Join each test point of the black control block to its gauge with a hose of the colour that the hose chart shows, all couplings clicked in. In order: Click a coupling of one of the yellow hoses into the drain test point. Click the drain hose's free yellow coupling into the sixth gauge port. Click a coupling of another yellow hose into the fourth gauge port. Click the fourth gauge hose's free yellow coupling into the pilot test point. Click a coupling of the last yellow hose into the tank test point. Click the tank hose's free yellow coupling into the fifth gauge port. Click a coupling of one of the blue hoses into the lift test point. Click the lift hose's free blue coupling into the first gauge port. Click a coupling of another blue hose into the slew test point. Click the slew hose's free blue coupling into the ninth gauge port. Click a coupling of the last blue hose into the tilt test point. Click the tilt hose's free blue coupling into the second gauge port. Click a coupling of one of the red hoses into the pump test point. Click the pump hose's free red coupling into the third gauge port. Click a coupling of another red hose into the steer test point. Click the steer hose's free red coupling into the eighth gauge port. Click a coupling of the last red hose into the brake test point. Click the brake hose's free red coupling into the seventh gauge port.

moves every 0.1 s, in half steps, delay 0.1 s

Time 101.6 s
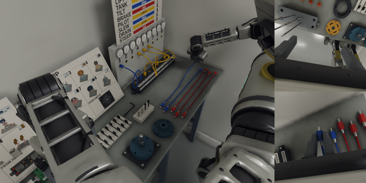C542 R587669502527584546568517429015e636600457 L455611306500600500557500582110e501556251

R443486463487536550500
R442492465486538548500
R443494469486538548500
R442496479486538548500
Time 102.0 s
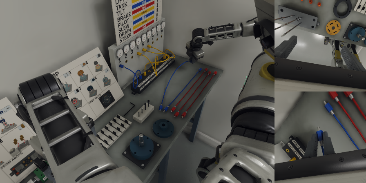C542 R575666494505594534537530412015e639598456 L455611306500600500557500582110e501556251

R442496490486540548500
R443496500486540548500e503494500
R445496513486540548500
R444498523487538547500
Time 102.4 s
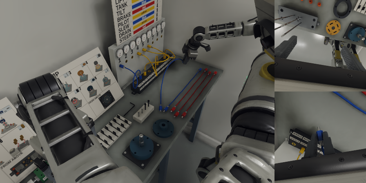C542 R562665493479594526498527404015e640597456 L455611306500600500557500582110e501556251

R444500531489538548500
R439498538489536548500
R437500541490530547500
R432502543495524545500
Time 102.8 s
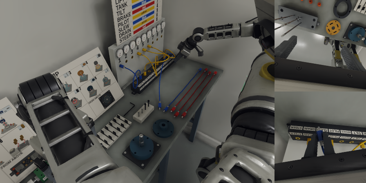C542 R549665500454584527464511407015e639599456 L455611306500600500557500582110e501556251

R434502538502516538500
R439502533506508528500
R445502530509502523500
R452502526509500520500
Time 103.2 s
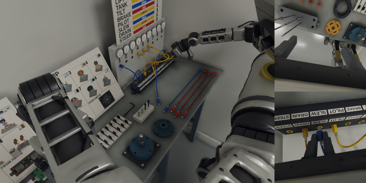C542 R535665508437570533454500411015e632604458 L455611306500600500557500582110e501556251

R470502516506500511500
R490500504503500503500
hold
hold
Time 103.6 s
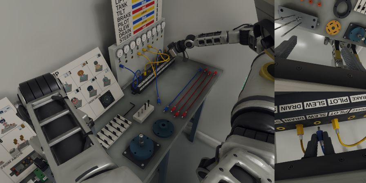C542 R530666511432564536454500411015e627608458 L455611306500600500557500582110e501556251

R503508500499500501500
R504514501
R504518501
R503518500
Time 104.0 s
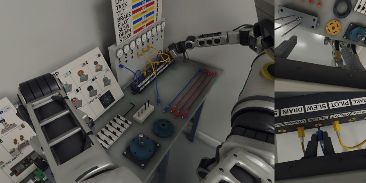C542 R531667511431564535454500411015e627608458 L455611306500600500557500582110e501556251

R501522499499500499500e494500500
R504528499497500494500
R507538499497500492500
R510550496494500489500
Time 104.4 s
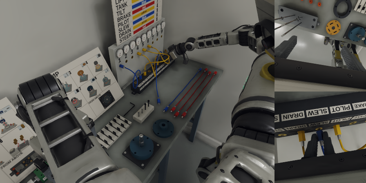C542 R531670511431563535454499411015e626608458 L455611306500600500557500582110e501556251

R511558494
R514566494491500486500
R514564494
R514556494
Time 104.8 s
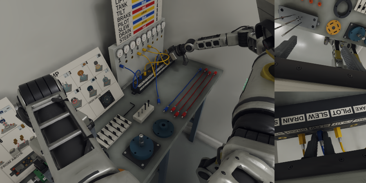C542 R531671511431563535454499411015e625610458 L455611305500600500557500582110e501556251

R510540496496500490500
R504520499499500493500
R503506500499500496500
R499496501500500500500
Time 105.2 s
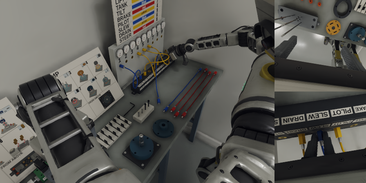C542 R531671511431563536454499411015e626610458 L455611306500600500557500582110e501556251

R499494501
hold
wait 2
R503494500501500501510
R508492497500500500507
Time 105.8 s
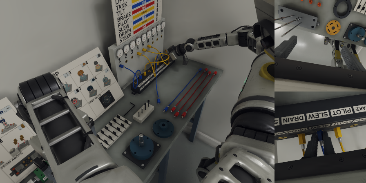C542 R531671511431563535454499411015e626609458 L455611306500600500557500582110e501556251

R523482489496500493500
R531470483491500483500
R530458487486500469500
R527452484479500456500
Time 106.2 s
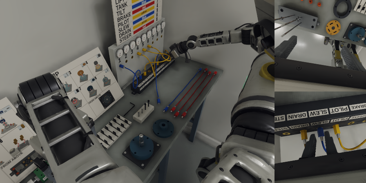C542 R535667509435568534453499412022e630606458 L455611306500600500557500582110e501556251

R535438479474498452500
R547424473476498453500
R558414470481494462500
R563410464487488470500e516460501
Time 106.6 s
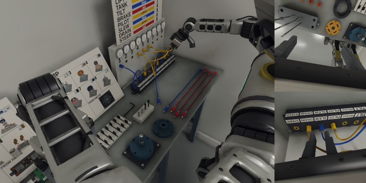C542 R543653505461590520454500411022e627599459 L455611306500600500557500582110e501556251

R563414459494472477500
R558422450500456483500
R536448429504448487500
R512478408504444490500
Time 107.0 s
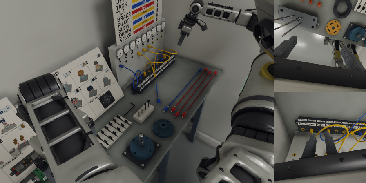C542 R556635496475596510472503404022e633592459 L455611306500600500557500582110e501556251

R491504395501446493500
R477522390500450494500
R470530386500454497500
R468532384499454499500
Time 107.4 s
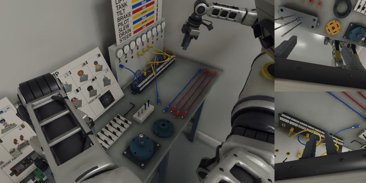C542 R555634475477597504511507401022e637592458 L455611306500600500557500582110e501556251

R470530386496454501500e479502507
R471530387493454501500e473504507
R470528388492454503500
R470530388489454506500
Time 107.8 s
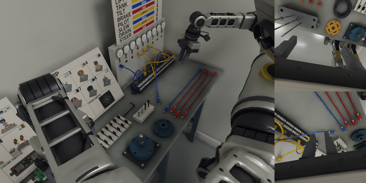C542 R548640450477597494544505411022e632593459 L455611306500600500557500582110e501556251

R473534394487452507500
R474538401484450507500
R477542418483448506500
R483546438483448506500
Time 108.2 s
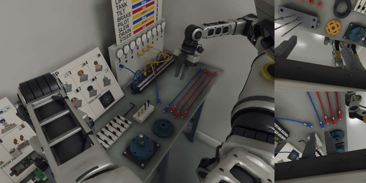C542 R542648427479595477574500432022e623598460 L455611306500600500557500582110e501556251

R488550455483450506500
R491552469483450506500
R494556483483450506500
R494558494482452507500
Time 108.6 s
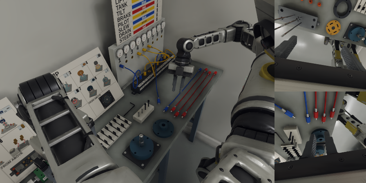C542 R539658416488590458594497466022e615605460 L455611306500600500557500582110e501556251

R479556513482458507500e459528490
R461550531483464506500
R442534544490478504500
R434520550497492503500
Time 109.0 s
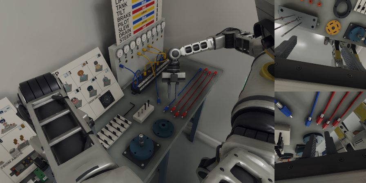C542 R535670418500583444600499497022e605612457 L455610306500600500557500582110e501556251

R437510550500498503500
R445508544
R468504527
hold
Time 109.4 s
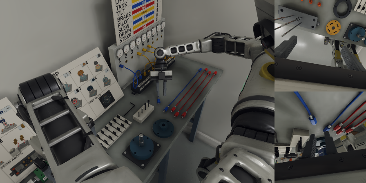C542 R521674428501581442600500502022e591615453 L455611306500600500557500582110e501556251

R500500503
hold
R499504501
R499522501501502499500
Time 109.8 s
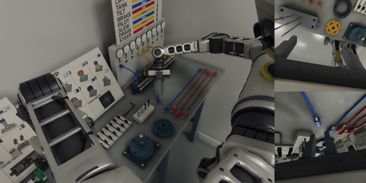C542 R520674429501582443600500501022e590615453 L455611306500600500557500582110e501556251

R497542500503502500500
R499544499
R500534500e494506494
R501526501
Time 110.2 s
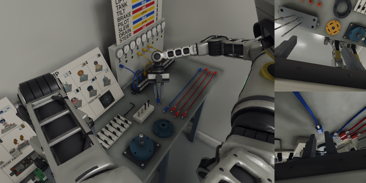C542 R520681429500582443600500501022e589618451 L455611306500600500557500582110e501556251

R500520500
R500512500
hold
hold
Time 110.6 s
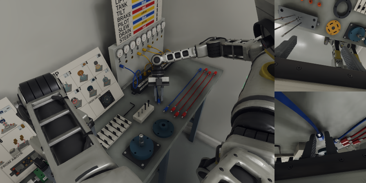C542 R520685430500583444600500501022e588618450 L455611306500600500557500582110e501556251

R500500500500500500478
hold
hold
hold
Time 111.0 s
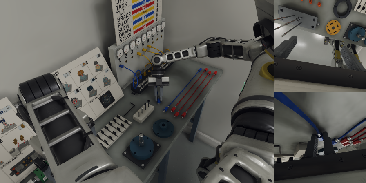C542 R520685430500583444600500501015e588618450 L455611306500600500557500582110e501556251

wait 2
R513476501
R531454500
R568452503
R602462502
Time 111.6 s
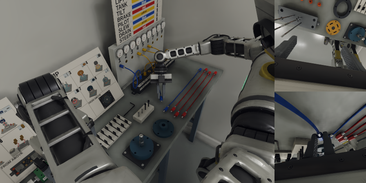C542 R524679430500583444600500501015e592616453 L455611306500600500557500582110e501556251

R615460507500502497500
R606452515504508496500
R571428534514520491500
R534406551521530487500e550442510
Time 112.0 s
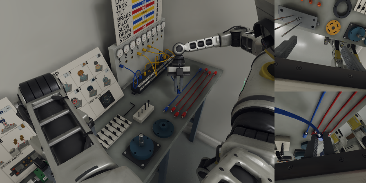C542 R547669432499585447600498495015e616610458 L455611306500600500557500582110e501556251

R509396562525536486500e525442508
R497396565525540486500
R496402566527544490500
R496410569528548491500
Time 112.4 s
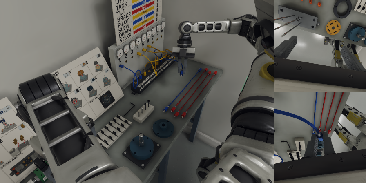C542 R549647446495593465594493467015e624598460 L455611306500600500557500582110e501556251

R496424569528550494500
R496442569528550497500
R497458568527550501500
R500470565527550504500
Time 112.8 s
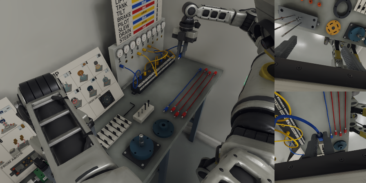C542 R548631461489599488575501434015e625592460 L455611306500600500557500582110e501556251

R502484566527552507500
R502492566526552511500
R502498566524550513500
R503500571524550515500
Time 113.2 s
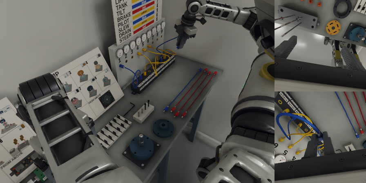C542 R549628475483598513543519412015e627590460 L455611306500600500557500582110e501556251

R503502579523548520500
R505502586523548523500
R505500598523548525500e516496499
R503500607521544527500e506500497
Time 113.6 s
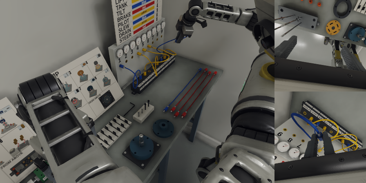C542 R550628493478590537505539408015e631591459 L455611306500600500557500582110e501556251

R500504616520540528500e497508500
R498516619517538528500e490512501
R489534613517532528500
R479554603516528527500
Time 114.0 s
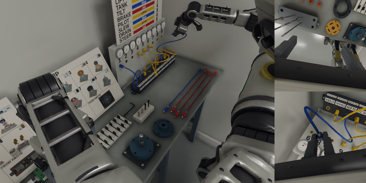C542 R550631519474579556468548418015e630592459 L455611306500600500557500582110e501556251

R471570592513524524500
R468572578510520521500
R469558560507512513500
R475536540504504507500
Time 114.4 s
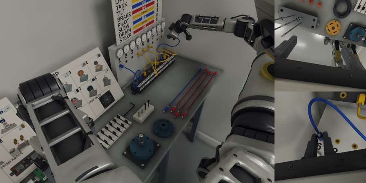C542 R544645538473569567448547429015e620599460 L455611306500600500557500582110e501556251

R483516520
R494506506500500500500
hold
hold
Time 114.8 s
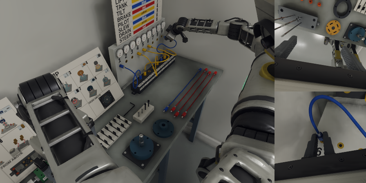C542 R541648542472568568446547430015e613602460 L455611306500600500557500582110e501556251

R493502504500502500500
R486502509
R482500510
R484500510
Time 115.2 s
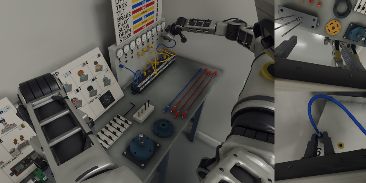C542 R539648543473568568445547431015e611602460 L455611306500600500557500582110e501556251

R484500507501498501500
R480498506
R473496507501496504500
R468496507503496506500
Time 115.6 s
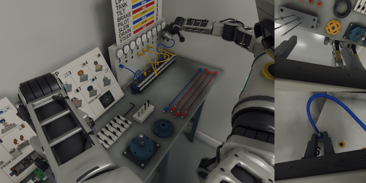C542 R537648545473568568445547431015e606603460 L455610306500600500557500582110e501556251

R463494509504494507500
R459494510
R463494506
L496502501
